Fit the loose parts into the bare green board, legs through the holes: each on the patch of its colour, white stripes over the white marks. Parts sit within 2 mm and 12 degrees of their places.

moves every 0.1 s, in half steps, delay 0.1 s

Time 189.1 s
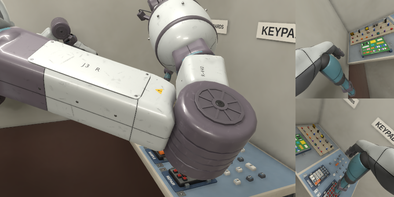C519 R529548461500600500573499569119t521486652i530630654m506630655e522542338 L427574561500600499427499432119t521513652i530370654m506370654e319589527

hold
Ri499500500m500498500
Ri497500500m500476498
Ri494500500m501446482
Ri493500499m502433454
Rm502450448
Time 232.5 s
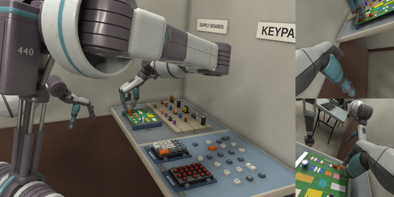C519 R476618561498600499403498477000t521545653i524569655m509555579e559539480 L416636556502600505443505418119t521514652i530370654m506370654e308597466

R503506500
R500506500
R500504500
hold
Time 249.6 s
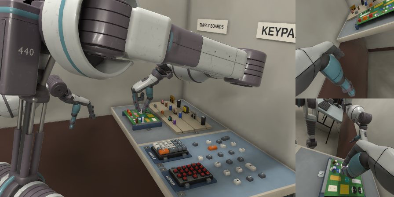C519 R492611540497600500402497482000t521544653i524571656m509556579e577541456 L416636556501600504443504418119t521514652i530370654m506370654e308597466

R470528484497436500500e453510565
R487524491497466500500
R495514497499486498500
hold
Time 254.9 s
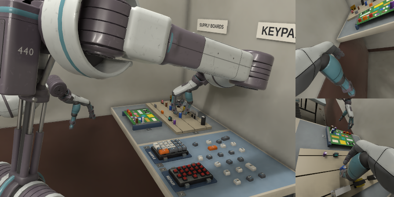C519 R543620557500600500403500523011t522536653i523581655m509554592e581541447 L416636556502600504443505418119t521514652i530370654m506370654e308597466

hold
hold
Rt500504500i500496500
R500502500t500505500i500494500
Rt500505500
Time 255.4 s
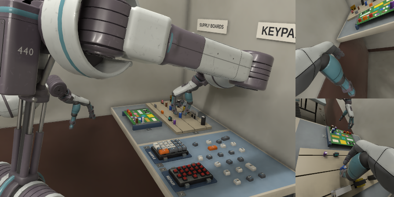C519 R543620557500600500403500523009t522537653i523579655m509554592e581542447 L416636556502600505443505418119t521514652i530370654m506370654e308597466

Rt500505500i501494500
Rt500504500i501495500
Rt499500500i500498500
Rt500503499i501495498m500500499
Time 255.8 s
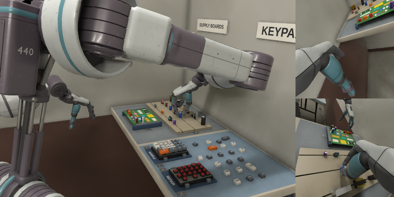C519 R543621557500600500403500523003t522541654i524574656m509554592e581542447 L416636556502600504443505418119t521514652i530370654m506370654e308597466

Rt500507498i501492497m500500496
Rt501510497i501491497
R497490500m500500496
R496472498t501510497i501491497m500500496e506482500
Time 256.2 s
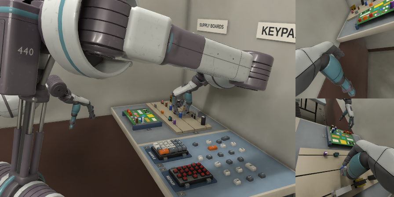C519 R543621557500600500403500523001t521542653i524572655m509555589e581542447 L416636556502600504443505418119t521514652i530370654m506370654e308597466

R478456493m500500496e512474495
R449448483500498500500m500500496e512474490
R417458471498494501500e511484488
R399464468500494503500m500500496e508488491
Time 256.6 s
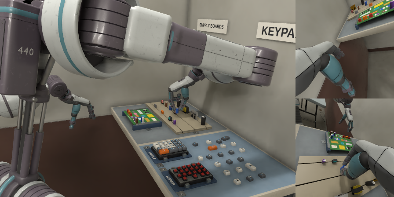C519 R536613555500600500403500522001t522542653i524573655m509555584e583538446 L416636556501600504443504418119t521514652i530370654m506370654e308597466

R391480465500494503500e503496495
R388490465500494503500m500500496e499502498
R389496464500494503500e495506504
R391506465501494504500m500501498e492510509
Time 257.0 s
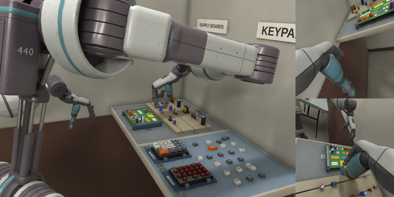C519 R515608548500600500402499518001t522542653i524573655m509555580e583536445 L416636556502600505443505418119t521514652i530370654m506370654e308597466

R400512467501494504500
R416518473500494503500
R439522479
R464524489
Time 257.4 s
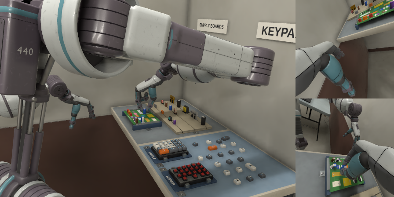C519 R496611542498600500401498514002t522542653i524573655m509556579e582539447 L416636556502600504443505418119t521514652i530370654m506370654e308596466

R485520495501500502500
R496516498
hold
hold
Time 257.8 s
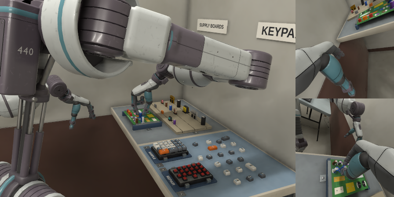C519 R492615540498600501401498514002t522542653i524573655m509556579e580542448 L416636556502600504443505418119t521514652i530370654m506370654e308596466

hold
hold
R502502499500508500500
R502504499500514500500
R502506499500512500500
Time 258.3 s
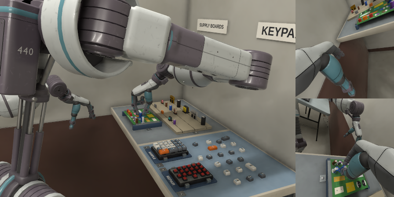C519 R492615540498600501402498517002t522542653i524573655m509556579e580542447 L416636556502600504443505418119t521514652i530370654m506370654e308596466

R502506499500506500500e505496496
hold
R500504500
R500504500
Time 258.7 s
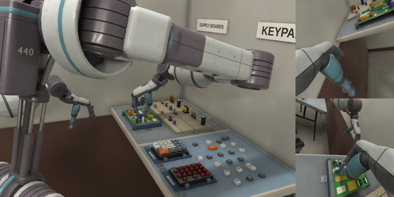C519 R493616540498600501402498522002t522542653i524573655m509556579e581541446 L416636556502600504443505418119t521514652i530370654m506370654e308597466

R500506500
hold
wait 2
R500504500t501505499i501495499
R500506500t501500500i500499500
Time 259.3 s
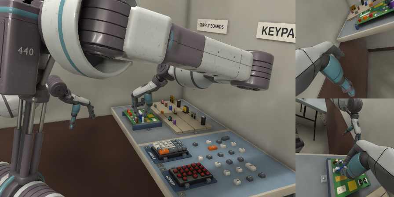C519 R493617540498600501402498522002t522542653i524573655m509556579e581542446 L416636556502600504443505418119t521514652i530370654m506370654e308597466

R500506500t500499500i500501500
hold
Rt500499500i500501500
Rt500499500i500501500
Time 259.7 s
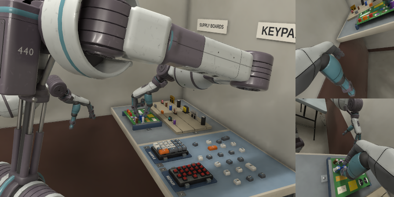C519 R493618540498600501402498522004t522541653i524574655m509556579e581542446 L416636556502600504443505418119t521514652i530370654m506370654e308597466

Rt500496500i500504500
hold
Rm500500502
R500496500t499500500m500499508
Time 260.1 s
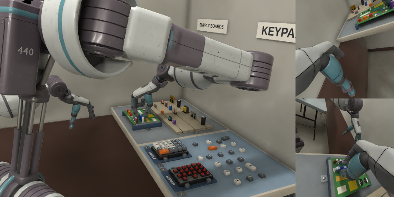C519 R493618540498600501402498522008t522538653i524577655m509556579e581542446 L416636556502600504443505418119t521514652i530370654m506370654e308597466

R502482506500502500500t500497500i499504500m500498509
R506466516500508500500t500496500i499505500m500497506
R516462547500526500500m500498505
R527468577500544500500m500500503e500472518
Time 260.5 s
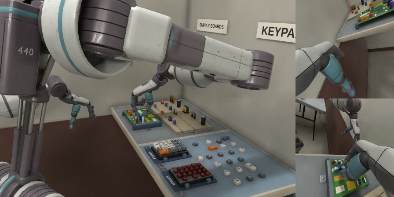C519 R493614542498600501403498524012t521535653i523581655m509553587e581541446 L416636556502600505443505418119t521514652i530370654m506370654e308597466

R537480601499556498500m500500503e494470529
R540486611499562498500m499501502e489472536
R540496614499564498500m499501502e483480541
R540500614502564499500e481484545
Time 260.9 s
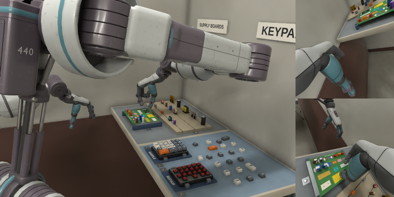C519 R500609559499600500417499555015t521533653i523583655m509553591e580536452 L416636556502600505443505418119t521514652i530370654m506370654e308596466

R539506612502564499500m500501502e475488551
R539512609500562497500
R536518596502554496500
R527524577503544497500
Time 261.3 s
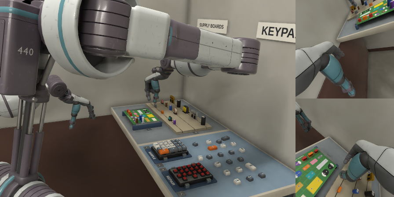C519 R508610582499600499448500585015t521533653i523584655m508554593e575533462 L416636556501600505443505418119t521514652i530370654m506370654e308597466

R516532549503530497500
R511530528502516499500
R506518510502506499500
R503508503
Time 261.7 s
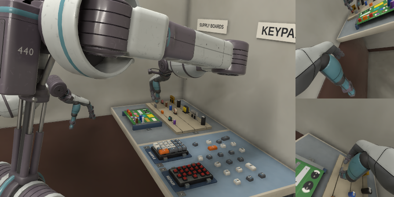C519 R511616593500600499468501595016t521533653i523584655m508554593e570536468 L416636556501600504443504418119t521514652i530370654m506370654e308597466

hold
hold
hold
hold
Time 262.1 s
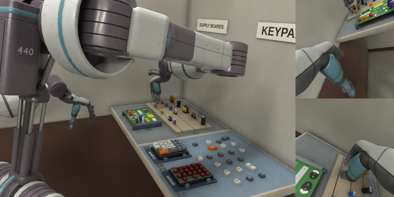C519 R512617593500600500469500595016t521533653i523584655m508554593e570537468 L416636556502600505443505418119t521514652i530370654m506370654e308597466

R500510500
R498518501e497502503
R497524500
R498520501
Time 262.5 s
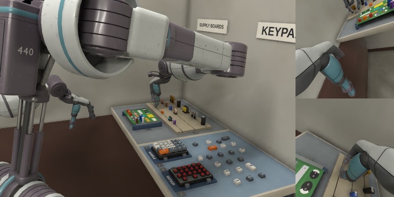C519 R512619594500600500469500595016t521533653i523584655m508554593e569538469 L416636556501600504443504418119t521514652i530370654m506370654e308597466

R502518499
R502512499
hold
R500502500
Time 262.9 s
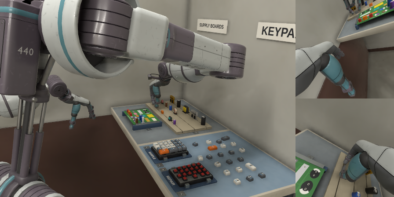C519 R512622593500600500469500595016t521533653i523584655m508554593e569539469 L416636556502600504443505418119t521514652i530370654m506370654e308597466

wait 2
R500502500t500503500i500495500
Rt500505500i501494500
Ri501493500
Rt500504500i501493500
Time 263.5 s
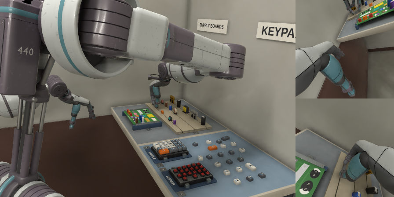C519 R512622593500600500469500595012t522535653i523580655m508554593e568539469 L416636556502600504443505418119t521514652i530370654m506370654e308597466

Rt500504500
Rt500502499i500496498m500500499
Rt501506498i501494497m500500497
Rt501509497i501491497m500499496
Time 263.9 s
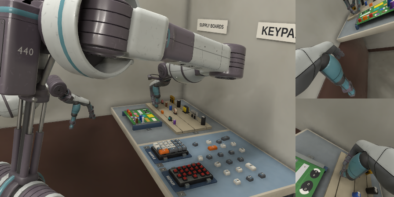C519 R512622594500600500469500595008t522537654i524576656m508554593e568539469 L416636556502600504443505418119t521514652i530370654m506370654e308597466

Ri501492498m500500496
R500490500m500500496
R499472498m500500496
R484454487m500500496
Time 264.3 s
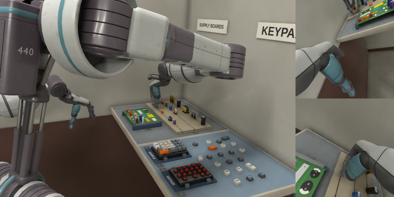C519 R512622593500600500469500595007t522538653i524576655m509554588e569539469 L416636556502600504443505418119t521514652i530370654m506370654e308597466

R461448467500502500500
R437454446m500500496e520478483
R423466432500502500500e518488481
R416482427m500500496e511502482
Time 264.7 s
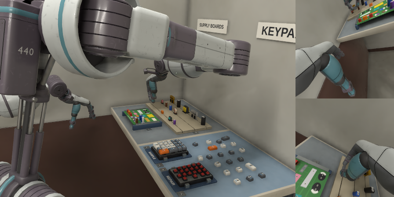C519 R505613588500600500470500595007t522538653i524576655m509554584e572535466 L416636556502600504443505418119t521514652i530370654m506370654e308597466

R413498427500502503500e505516485
R423508435m500501497
R435520443
R453526458
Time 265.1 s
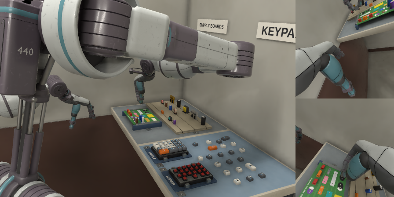C519 R488611574499600501471499596007t522538653i524576655m509554580e573537463 L416636556502600504443505418119t521514652i530370654m506370654e308597466

R473528478
R489526491
hold
R500504500
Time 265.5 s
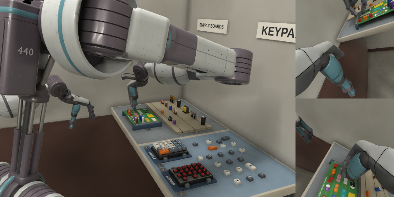C519 R482616568499600501471499596007t522538653i524576655m509555579e572543462 L416636556502600504443505418119t521514652i530370654m506370654e308597466

hold
hold
R500504500
R501506502
R500508500
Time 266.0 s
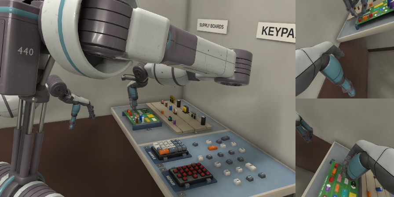C519 R482617568499600501471499596007t522538653i524576655m509555579e572543462 L416636556502600505443505418119t521514652i530370654m506370654e308597466

R500506500
R500506500
R500506500
hold
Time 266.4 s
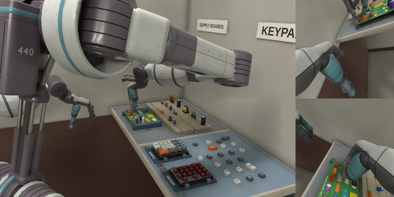C519 R482618568499600501471499596007t522538653i524576655m509555579e572544462 L416636556502600504443505418119t521514652i530370654m506370654e308597466

R500502500
hold
hold
R500504500t500504499i501496499
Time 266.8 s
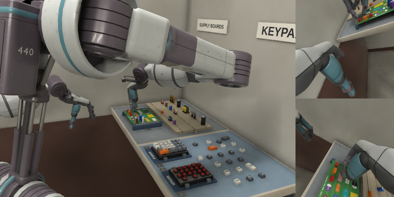C519 R482619568499600501471499596007t522538653i524576655m509555579e571544462 L416636556502600504443505418119t521514652i530370654m506370654e308597466

R500506500t499500500i500499500
R500506500t500499500i500501500
Re501494502
R500500500t501499500i500501500
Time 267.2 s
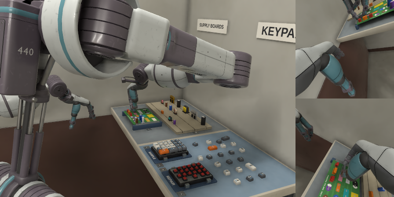C519 R482619568499600501471499596009t521537653i524577655m509555579e571545462 L416636556502600504443505418119t521514652i530370654m506370654e308597466

Ri500501500
Rt500497500i499503500
hold
Rt500498500i500503500m500500501
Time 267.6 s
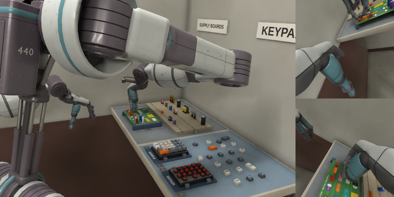C519 R482619568499600501471499596011t522536653i523578655m509555579e571544463 L416636556502600504443505418119t521514652i530370654m506370654e308597466

R500496500i500503500m500497504
R503480503500504500500m500499509
R512462508500510500500m500501509
R539454524500530500500m500501509
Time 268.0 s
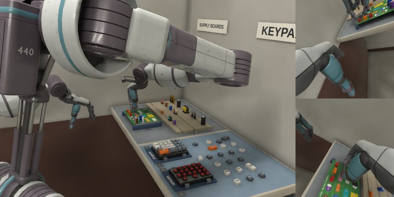C519 R482618568499600501472499596013t522534653i523582655m509553583e572543463 L416636556502600504443505418119t521514652i530370654m506370654e308597466

R567460540500550500500e500492503
R588470556499566498500m500500503e494500511
R596480562499574498500m500500502e484504522
R599492565499578498500e477510528
